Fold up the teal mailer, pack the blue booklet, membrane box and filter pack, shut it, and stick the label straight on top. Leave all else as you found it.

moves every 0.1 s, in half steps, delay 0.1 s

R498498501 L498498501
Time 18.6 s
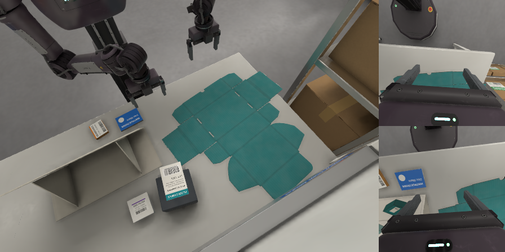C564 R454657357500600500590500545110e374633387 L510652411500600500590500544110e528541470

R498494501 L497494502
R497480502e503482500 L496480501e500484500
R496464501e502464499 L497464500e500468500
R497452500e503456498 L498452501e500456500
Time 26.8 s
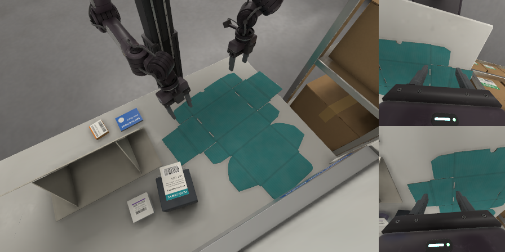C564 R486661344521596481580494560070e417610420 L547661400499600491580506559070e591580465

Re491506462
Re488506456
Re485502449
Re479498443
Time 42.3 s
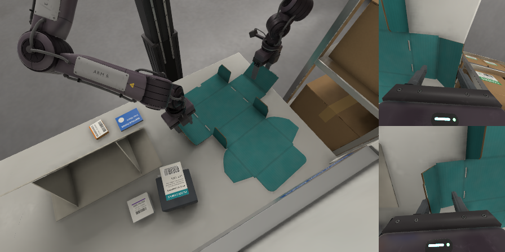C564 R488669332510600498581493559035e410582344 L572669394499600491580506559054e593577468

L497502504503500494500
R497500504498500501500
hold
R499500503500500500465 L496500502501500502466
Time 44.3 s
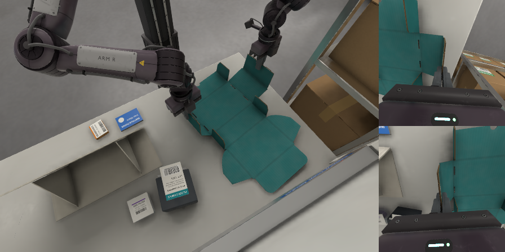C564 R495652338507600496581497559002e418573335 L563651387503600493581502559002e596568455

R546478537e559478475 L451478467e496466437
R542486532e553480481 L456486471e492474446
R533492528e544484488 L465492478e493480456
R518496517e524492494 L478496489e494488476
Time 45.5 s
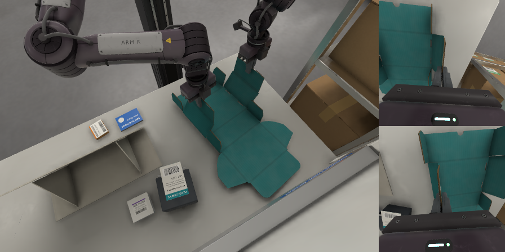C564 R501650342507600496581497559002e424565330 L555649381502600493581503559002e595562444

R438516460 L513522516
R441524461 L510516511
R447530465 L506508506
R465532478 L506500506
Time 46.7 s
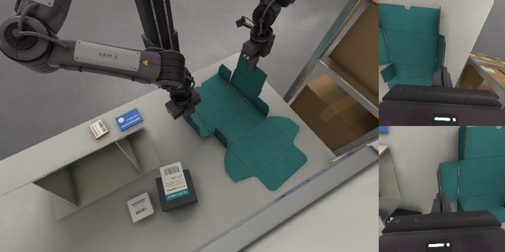C564 R492659335507600496581497559002e417566333 L554646380503600493581502559002e595558440

R507500510 L514500513e509496520
R508496511 L543508534e518494547
R509494513 L555514543
R507496510 L537510532
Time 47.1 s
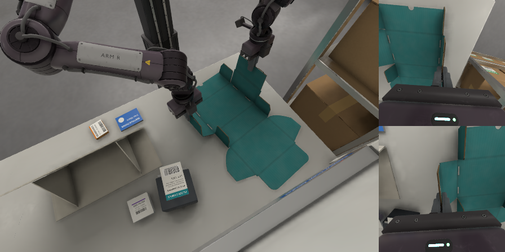C564 R493658336507600496581496559002e418567332 L559647384502600493581503559002e598557449

R503498505
L498500501500500500500
hold
hold
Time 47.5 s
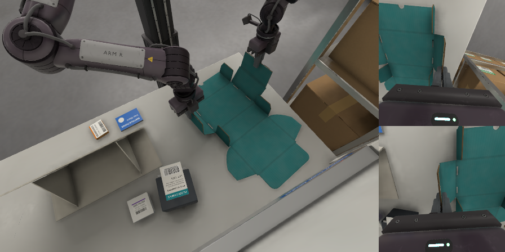C564 R494658337508600496581496559002e418567332 L562648386502600492581503559002e599557451

hold
hold
R499500503499500503528 L499498503500500500528
hold
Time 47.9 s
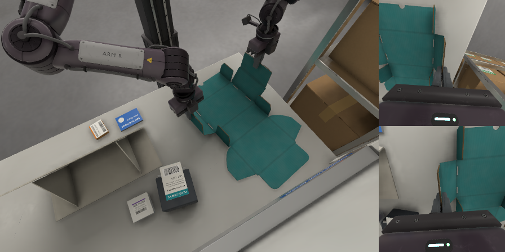C564 R494658337508600496581496559002e419567332 L562648386502600492581503559002e598557451

hold
hold
hold
hold
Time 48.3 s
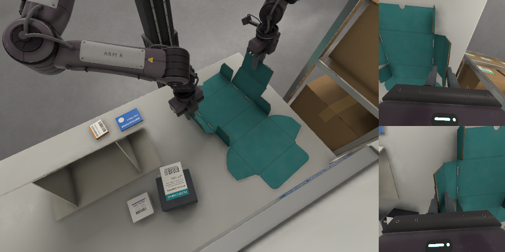C564 R494658337507600496581497559026e419567332 L562648386502600492581503559030e598557451

hold
hold
R501472502501500497510 L499480507498502501515
R501424502503500496500e490464489 L497446515496508505500
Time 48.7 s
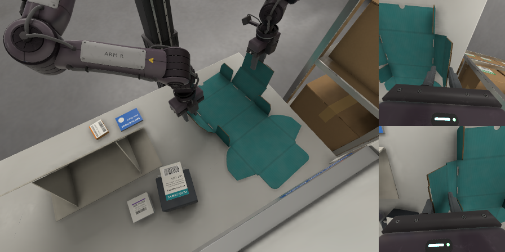C564 R494654337508600497581495559031e418566332 L562645387501600492582504558030e599556452

R509408504503492496517e502446483 L468444521493524504517
R529428507503478496500e525448480 L423478521493544499500
R551460507501462497505e546466480 L389510518494558497518
R571490506498448496500e567488485 L379520512495562496500
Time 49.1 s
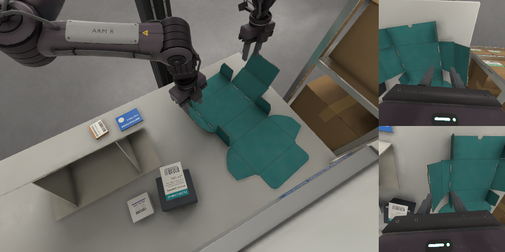C564 R503640338511599500566493575052e422556328 L544641391497599487597506525048e599555450

R582506506498442496504 L379522512495562496500
R586508509498440496500 L382522513494560497500
R581510512498438496504 L396532512495562496500
R573516514498438496500 L419548505501562488500e445528418
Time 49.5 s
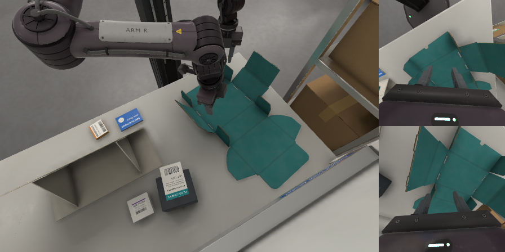C564 R519643339513599504530492595060e440557327 L522647392495599486599503484048e591563434

R558532512495440496500 L436560495504562486500e437524420
R539550509494440497500 L446564488506564486500
R525562509493438499500 L448566487505564484500
R523566508493438499500e556512516 L448566487505562484500
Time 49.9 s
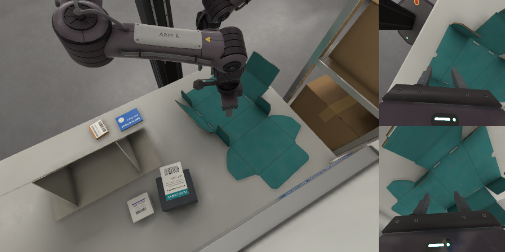C564 R530653341511599506483495598060e453559330 L509661390501600491579494439048e575569417

R521568509493440499500 L459576490505550488500
R523566508493440499500 L477592494502532492500
R518576509496452500500 L492578498500516496500e468528494
R510592506497476499500 L498536501
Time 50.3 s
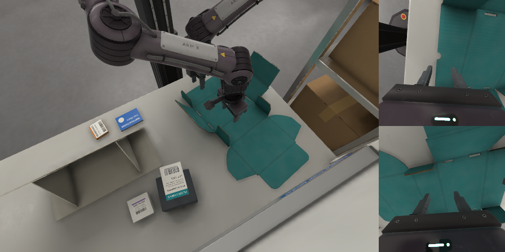C564 R534670342508599507443499582060e464564335 L503679388506600493559491420048e563576411

R503584505 L501506502
R499552503
R498524501499500498500 L500502500
R496516502 L501512497
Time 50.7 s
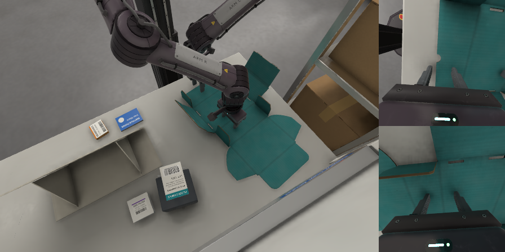C564 R535682342509599507441500581060e467570339 L503681388506600492559491420048e562576411

R497516504 L505516493
L516508483
L518502479
L517502482
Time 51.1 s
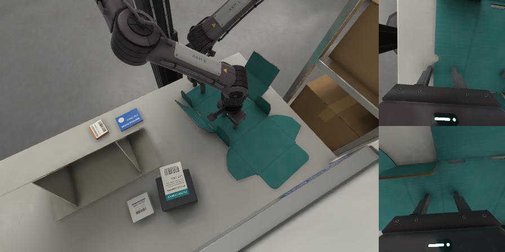C564 R535682342509599506441500581060e468571340 L505682386505600494558492419050e563576412

L511502487
L511500487
L511496487
L510488488
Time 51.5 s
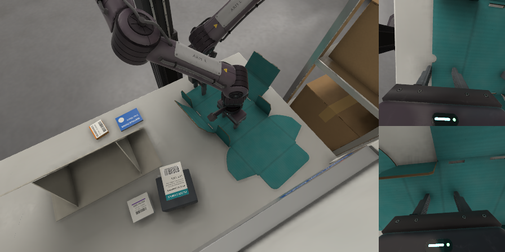C564 R535682342509599506441500581060e468571340 L505682385505600494559492419051e563576412

R494516506 L510474488494500497500
L513458486491500496500
L518446479490498494500e513466491
L524436469491498491500
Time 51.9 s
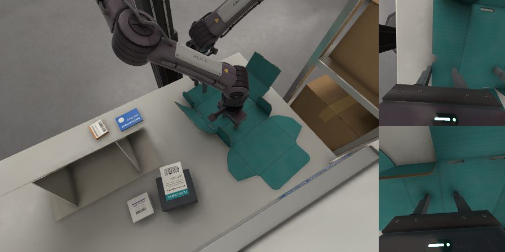C564 R536682342509599506441500581060e468571340 L507673383507599490558488420049e565572411

L510456485488498490500
L472502537486500491500
L462540552489500492500
L482560525
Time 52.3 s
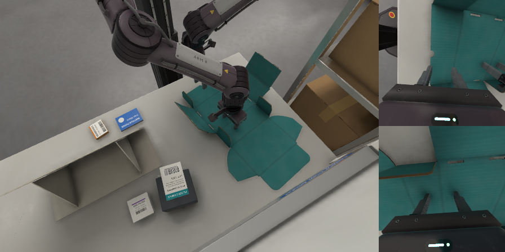C564 R536682342509599506441500581060e468571339 L503675387513598482558478421048e562574410

L506552494e489514501
L519524476
L524488472
L521460475504500503500
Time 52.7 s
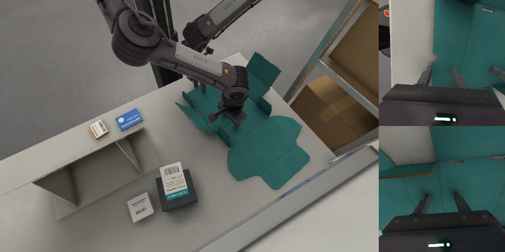C564 R536682342509599506441500581059e468571339 L506678384512598484558480421051e561575410

L530450462507500505500
L540458447511500508500
L542476446509500518479
R502500499 L495504507499500498500
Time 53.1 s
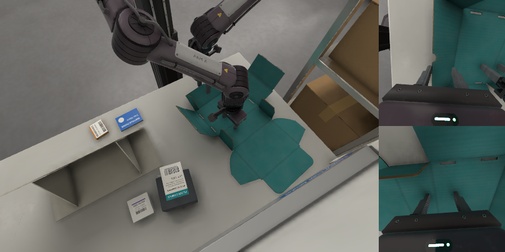C564 R536682341509599506441500581060e468571340 L511671377502600493558493419051e569568411

hold
hold
L499498503
hold
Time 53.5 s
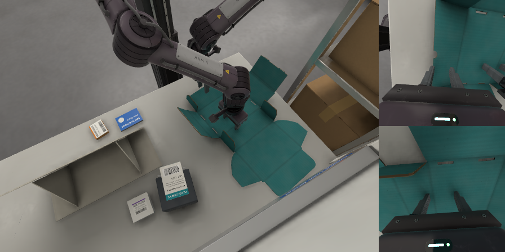C564 R536682341509599507441500581060e468571339 L509673380508599490558487420030e565570410

hold
L496498514491500496520
R498502501 L493500522481502490530
R498508501 L497514515479502486500e483508493
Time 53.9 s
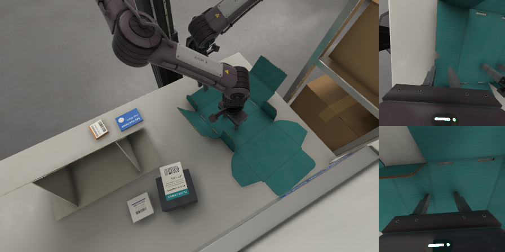C564 R536682341509599507441500581060e468571339 L508673382512598483557479420030e565571410

R496514502 L501528502482500487500
L505532493488500490500
R496516502 L508528489494500497500
L515514481
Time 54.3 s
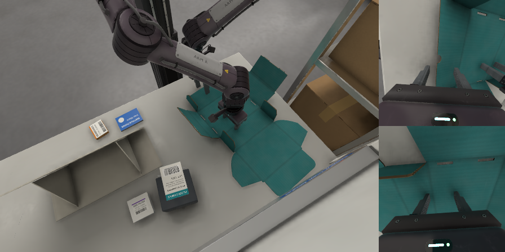C564 R536682341509599507441500581060e469571340 L509679381518595473555468423060e561574409

L521500475
L517482477500500500500
L513466482
L517458477500500500500e515470494
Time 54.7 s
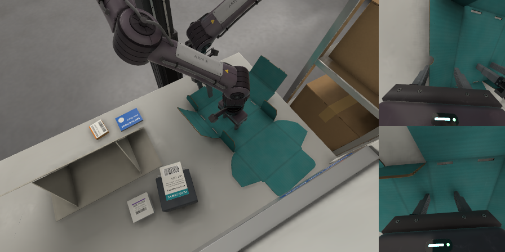C564 R536682341509599506441500581060e469571340 L512676377518595474555468423062e563571409

L521460471504498503489
L523468467510498506500
L523480467516500514470
L519502472520502534500
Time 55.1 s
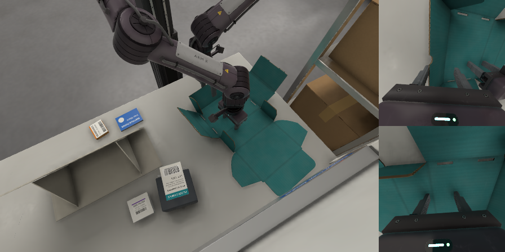C564 R536682341509599507441500581060e469571340 L516669372512598482557479420053e568566409

L515520476519502549462
L509530484502502546500
L502532492486502534476
L499518498487500518500
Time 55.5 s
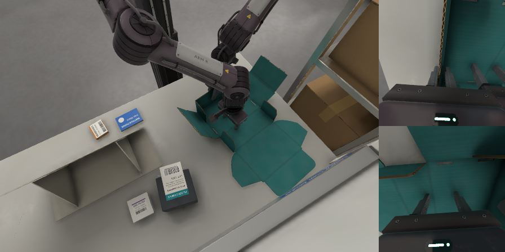C564 R536682341509599506441500581060e469571340 L517674368480597486558500419005e579568420

L498506501495500507500
hold
hold
hold
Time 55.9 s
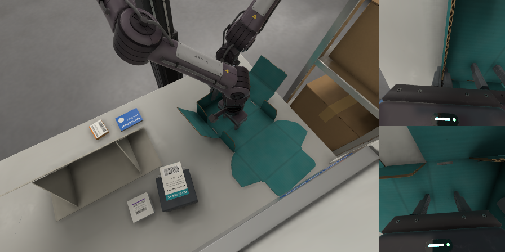C564 R536682341509599506441500581060e469571340 L517674368479596483558499419003e580569422

R498472501500500500527 L498508505
R502430495500500500540
R516408474499500498540
R517416455500502500540
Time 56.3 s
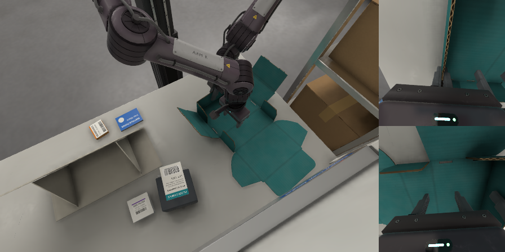C564 R537670338509599506441500581079e466565336 L517674368478596484558499419003e580569422

R503438442500502500531
R480462432
R456486430
R443506435e467490486
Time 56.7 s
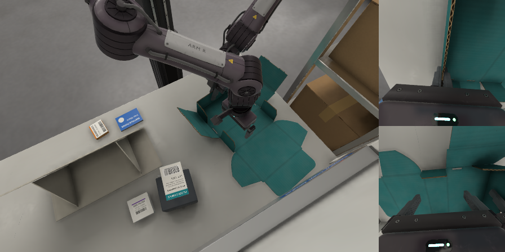C564 R534661324509599506441500581110e462559332 L517674368478596483558499419003e580569422

R457542457
R481568481
R491562500
R496536509
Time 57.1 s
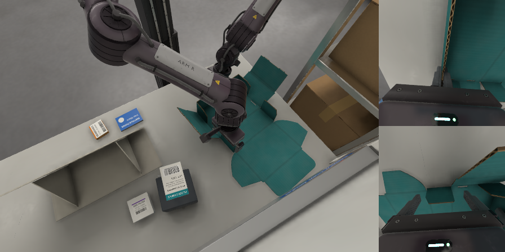C564 R527673318509599507441500581110e461564333 L517674368478596483558499419003e580569422

R491514516
R484502522
R486496516
R491494514
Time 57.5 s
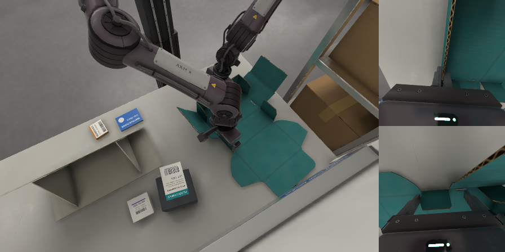C564 R525674321509599505442501581110e458564333 L517674368478596484558500418003e580569422

R493488513
R489480517
R481470528
R472462537502500504497
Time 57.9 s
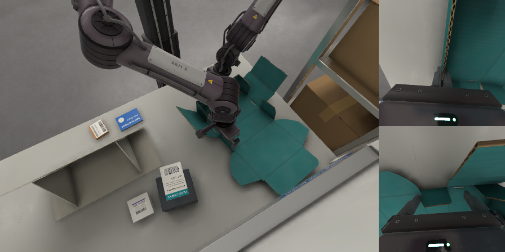C564 R524670323510599505442502581110e454562331 L517674368477596484557500418003e580568422

R465466546
R463474549504498503487
R464484551e476488493
R464494548505498504479
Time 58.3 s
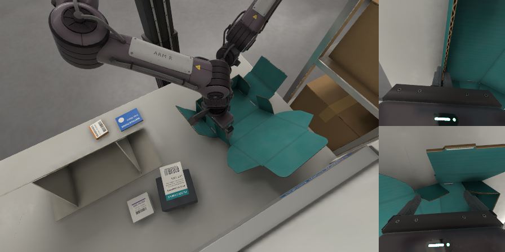C564 R518662331511599504442503581099e446558328 L517674369477596484557500418003e580569422

R463506549
R464516548505500504495
R473522535
R485522519
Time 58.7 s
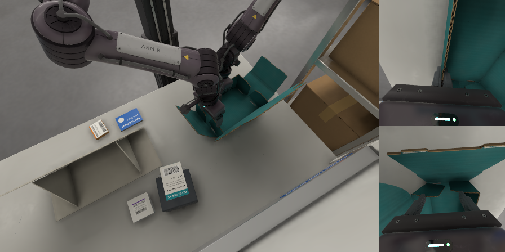C564 R513662339511599504442504581084e440558328 L517674369477596484557500418003e580569422

R493520508
hold
hold
hold
L504508498500496500522
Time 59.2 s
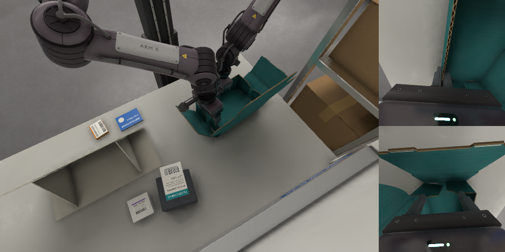C564 R512662340511599504442504581083e441558328 L517674369477596484557500418003e580569422

hold
hold
hold
hold
L498500501
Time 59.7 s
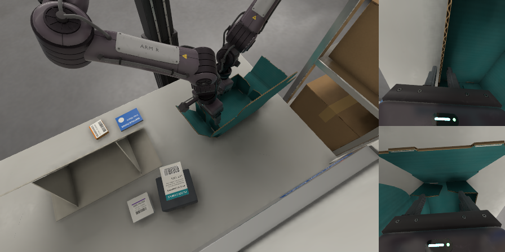C564 R513662340511599504441503581084e441558328 L517676368478596484558500419025e580569422

L505472509500502500505e513478502
L515422519500504500500e535450515
L540400529504490500500e550440535
L570414538512466501500e554450555
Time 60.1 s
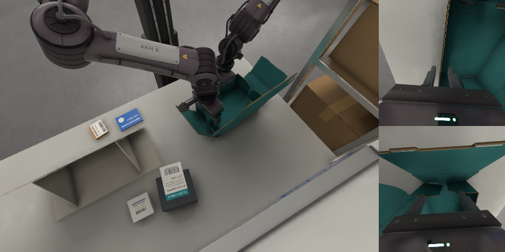C564 R513662340511599504441503581084e441558328 L521662372478596484560500420030e587561426

L592432542514448501500e553456569
L602440543517438502500e547458577
L607444543519434501500
L605450544517434502500
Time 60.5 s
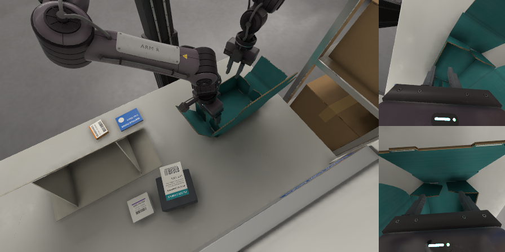C564 R513662340511599504441503581084e441558328 L546646382484598487591509460030e597552443

L602462539508434507497
L599482534498434513500
L598496527491434516500
L595502526486434516494
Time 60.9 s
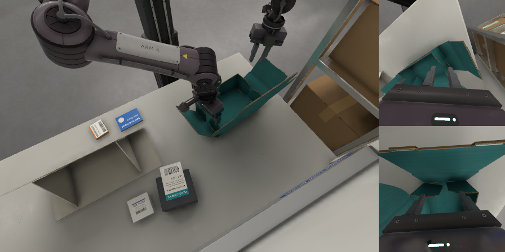C564 R513662340511599504441503581084e441558328 L565643389483596479598518503027e602549468

L596500524486434516494e491490602
L596500524488434515500
L585516520487444518500
L563550521484462522500
